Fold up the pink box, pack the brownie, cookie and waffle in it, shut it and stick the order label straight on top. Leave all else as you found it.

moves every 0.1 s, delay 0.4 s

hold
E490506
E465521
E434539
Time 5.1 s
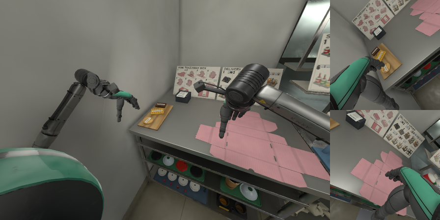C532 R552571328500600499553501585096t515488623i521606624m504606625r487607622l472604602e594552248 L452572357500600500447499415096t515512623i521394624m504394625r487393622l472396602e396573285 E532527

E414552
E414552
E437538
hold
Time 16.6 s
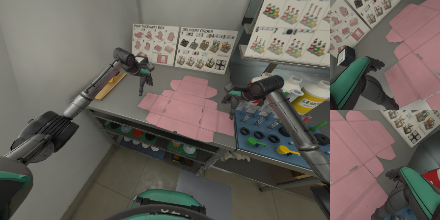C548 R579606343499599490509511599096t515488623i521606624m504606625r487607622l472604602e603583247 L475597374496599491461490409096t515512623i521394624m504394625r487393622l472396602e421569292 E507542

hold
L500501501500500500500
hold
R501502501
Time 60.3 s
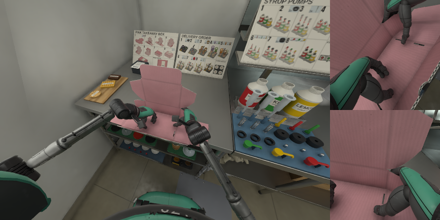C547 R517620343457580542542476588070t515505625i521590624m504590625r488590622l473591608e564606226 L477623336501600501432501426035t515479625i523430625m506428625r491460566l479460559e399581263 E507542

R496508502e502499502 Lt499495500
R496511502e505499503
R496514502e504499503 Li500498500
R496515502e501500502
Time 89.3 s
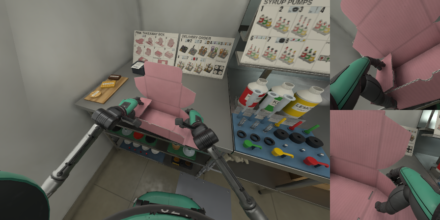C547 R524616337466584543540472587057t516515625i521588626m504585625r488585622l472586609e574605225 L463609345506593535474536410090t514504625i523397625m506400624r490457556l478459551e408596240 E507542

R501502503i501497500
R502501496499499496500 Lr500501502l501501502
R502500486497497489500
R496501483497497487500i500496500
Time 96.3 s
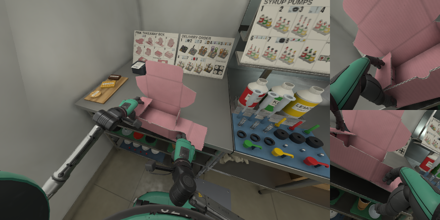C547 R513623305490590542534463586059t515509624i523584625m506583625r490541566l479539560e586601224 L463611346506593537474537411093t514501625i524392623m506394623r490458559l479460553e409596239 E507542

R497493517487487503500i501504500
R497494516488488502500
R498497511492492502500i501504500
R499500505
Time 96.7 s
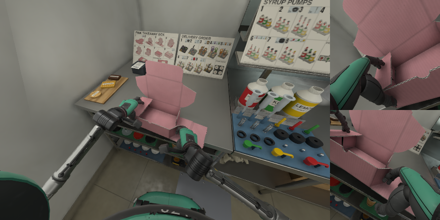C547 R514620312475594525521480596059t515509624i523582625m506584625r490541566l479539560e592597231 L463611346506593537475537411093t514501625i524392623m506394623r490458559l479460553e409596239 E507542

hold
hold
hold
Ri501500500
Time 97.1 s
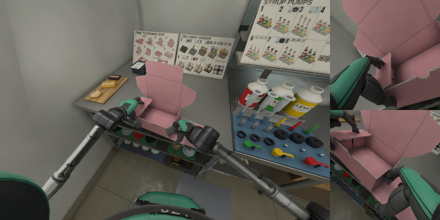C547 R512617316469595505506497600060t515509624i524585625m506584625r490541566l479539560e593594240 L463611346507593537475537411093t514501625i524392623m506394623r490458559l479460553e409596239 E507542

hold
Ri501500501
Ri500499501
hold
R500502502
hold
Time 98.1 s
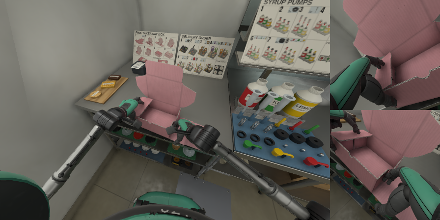C547 R512617316469595505506497600061t515509624i524585626m506584625r490541566l479539560e593594240 L463611346507593537475537411093t514501625i524392623m506394623r490458559l479460553e409596239 E507542

R488497508495496494500t500502500i501490500m500495500
R490498506496498496500t500502500i501496500m500497500
R491500505497500498500t500498500i500499500m500499500
R491500505498501499500t500504499i500498499m500497499r500500499l500500499
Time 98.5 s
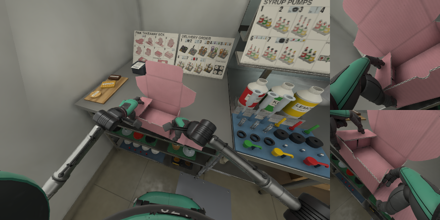C547 R509616318473596499499500600042t515519624i523578625m506574625r490541566l479539560e590594246 L463611346506593537475537411093t514501625i524392623m506394623r490458559l479460553e409596239 E507542

R493500505498501499500t500508498i500496499m500495498r500500497l501500497
R493500504498501499500t500511498i500495499m500495498
R493501503498501498500r500500497l501501497e490499511
R494501503498501499500i500497500m500497500r500500497l501500497
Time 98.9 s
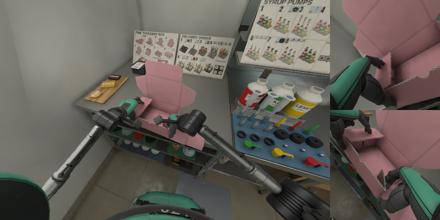C547 R505615320479597493496506600032t516523624i524571625m506569625r490541566l479539560e584594253 L463611345507593537475537411093t514501625i524392623m506394623r490458559l479460553e409596239 E507542

R497501503498501499500l500500498
Rt500498501m500500501r500500497l500500498
Rt500496501
Rt499492502i501503501m500506502r500500503l500500503
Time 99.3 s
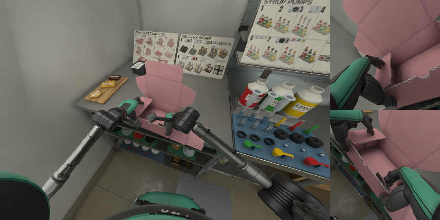C547 R501614320481598491497509600018t516532622i523566624m506564623r490540563l479539557e580593256 L463611345507593537475537411093t514501625i524392623m506393623r490458559l479460553e409596239 E507542

Ri501504501
Rt500496501i500504501
Rr500500502l500500502
Ri500501500m500501500r500500502l500500502
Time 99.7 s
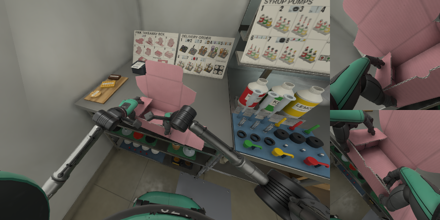C547 R500614320482598490499510599017t515532623i523565625m506562624r491540559l479540554e579593258 L463610345507593537474537411093t514501625i524392623m506393623r490458559l479460553e409596239 E507542

hold
Rr499500502
R501502503
R501502504499500501500i500499500r500500501
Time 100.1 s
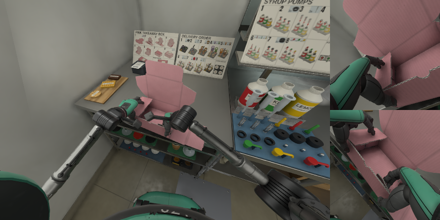C547 R500614320482598490498510599028t515526624i523569626m506568626r491540564l479539558e579593258 L463610345507593537474537411093t514501625i524392623m506393623r490458559l479460553e409596239 E507542

hold
hold
R505496503502496494500t500499500m500501500
R509489504504492488500t500493500i500506500m500507500
R512482503504491487500t500488500i500513499m500512500
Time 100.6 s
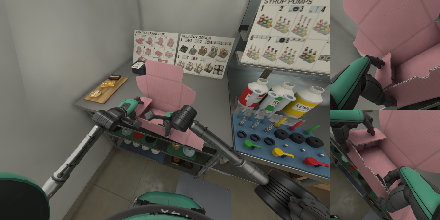C547 R501614320481598489499511599029t515525624i524570626m506568626r490540566l479539559e579593258 L463610345507593537474537411093t514501625i524392623m506393623r490458559l479460553e409596239 E507542

R516478502505491490500t500486500i500518499m500514500
R521474500506490495500i500515499
R526474498506490500500i500507500
R530486497507488504500i500498500
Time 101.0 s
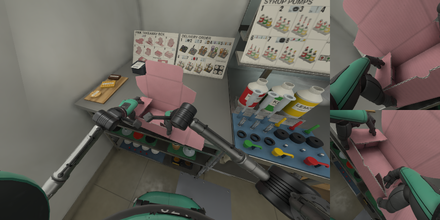C547 R503610320493599492492507599037t515522624i524573626m506573626r490540566l479539559e580591260 L463610345507593537474537411093t514501625i524392623m506393623r490458559l479460553e409596239 E507542

R532502497507486505500i500495501
R534511497507485506500
R534513497507485507500i500498500
R533514497507485507500
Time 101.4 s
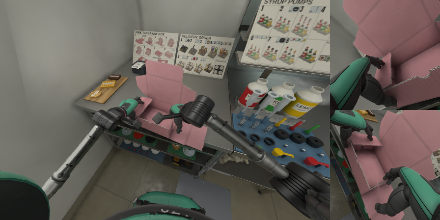C547 R513598319498600502478498597062t515510624i524589625m506584626r490540566l479539559e588587261 L463610345507593537474537411093t514501625i524392623m506393623r490458559l479460553e409596239 E507542

R532514497507485507500
R529514495509486508500e533460464
R525513493511489509500
R521512492512491509500
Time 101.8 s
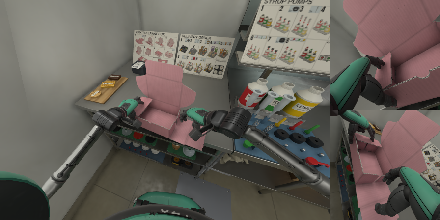C547 R526602317488599512457484589060t515509624i524584625m506584626r490540566l479539559e608581243 L463610345507593537474537411093t514501625i524392623m506393623r490458559l479460553e409596239 E507542

R517512491513493509500
R515512489514494510500
R514513489514494510500
R513514491514494510500
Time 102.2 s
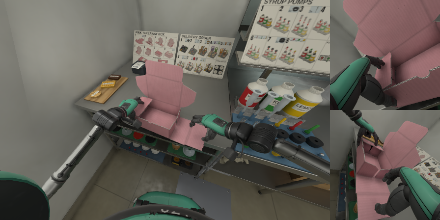C547 R538606313474594523444466576060t515509624i524584625m506584626r490540566l479539559e623564227 L463610345507593537474537411093t514501625i524392623m506393623r490458559l479460553e409596239 E507542

R512516492514494510500
R508522495512495510500
R503528499510496510500
R495525504507497508500
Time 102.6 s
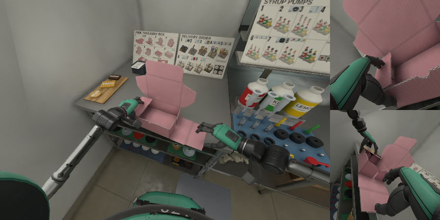C547 R543610308459583539444444561060t515509624i524584625m506584626r490540566l479539559e628550219 L463610345507593537474537411093t514501625i524392623m506393623r490458559l479460553e409596239 E507542

R488519508505498505500
R482508511502499503500
R480498512
R484486511
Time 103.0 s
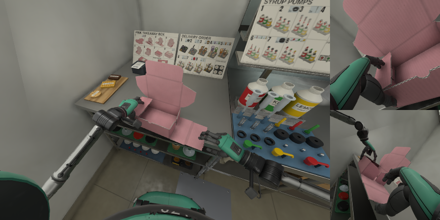C547 R545619305445568549450426545060t515509624i524584625m506584626r490540566l479539559e626555219 L463610345507593537474537411093t514501625i524392623m506393623r490458559l479460553e409596239 E507542

R490477509
R492473508500499500500
R491472508500497500500
R488473511499496500500
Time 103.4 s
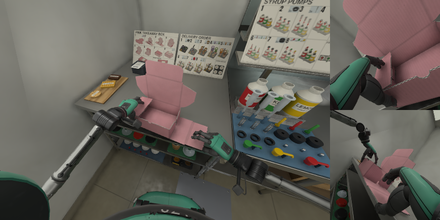C547 R537620308442564551452423542060t515509624i524584625m506584626r490540566l479539559e623565221 L463610345507593537474537411093t514501625i524392623m506393623r490458559l479460553e409596239 E507542

R486475513499496500500
R485477516500495500500
R484479519500494500500
R483481522500494500500t500503500
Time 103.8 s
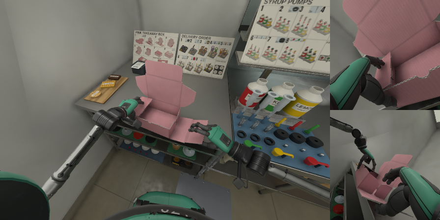C547 R533607311441564549450423541061t515508624i524584625m506584626r490540566l479539559e624562222 L462610346506593537475537411093t514501625i524392623m506393623r490458559l479460553e409596239 E507542

R483483523500494500500
R481486524499494500500
R480489525499495500500t500503500
R479491525500496500500
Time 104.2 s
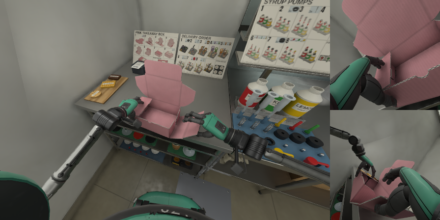C547 R526597316438564544447424537062t515508624i524584625m506584626r490540566l479539559e624560229 L462610346506593537475537411093t514501625i523392623m505393623r490458559l479460553e409596239 E507542

R478494524499496499500
R477497524499496498500t499503500
R477500524499496497500
R477502523498496497500
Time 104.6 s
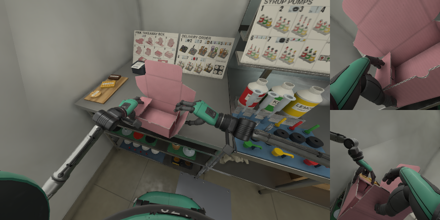C547 R517590325434565539444424533061t516509624i524584625m506584626r490540566l479539559e622559243 L462610345506593537475537411093t514501625i523392623m505393623r490458559l479460553e409596239 E507542

R478504522498496497500
R478509519498498498500t499502500
R479512515499499499500
R487509510
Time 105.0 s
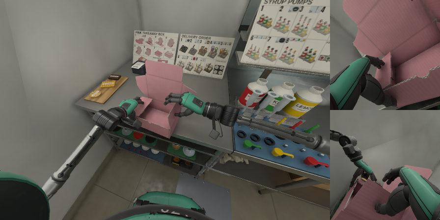C547 R507589334434567534440426530059t515510624i524584625m506584626r490540566l479539559e616557258 L463610345506593537475537411093t514501625i524392623m506393623r490458559l479460553e409596239 E507542

R499505505
R519499496t499500500
R535496488
R542496483500501501500t499497501
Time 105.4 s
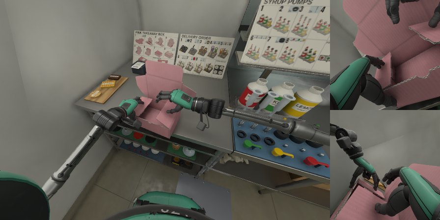C547 R498591340435570530437428529059t515511624i524584625m506584626r490540566l479539559e608555269 L463610345506593537474537411093t514501625i524392623m506393623r490458559l479460553e409596239 E507542

R543499482500503501500t500497501
R543502481499504500500
R542505480499504500500t501499500
R541507480500505501500
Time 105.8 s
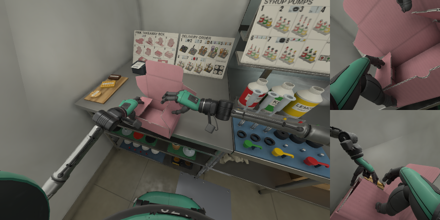C547 R507590336435570531437428529058t514512624i524584625m506584626r490540566l479539559e613553264 L463611345507593537474537411093t514501625i524392623m506393623r490458559l479460553e409596239 E507542

R541509479500505502500t501500499
R540511478500505502500
R538513479500506502500
R530519482500506502500
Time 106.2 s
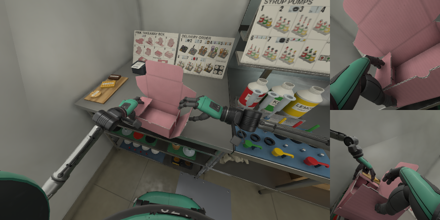C547 R525590326437569535439428533061t514509625i524584625m506584626r490540566l479539559e623550247 L463610345507593537474537411093t514501625i524392623m506393623r490458559l479460553e409596239 E507542

R519527487501505501500
R506537493501506501500
R497542498500506502500
R496529501e497513508 L501519501
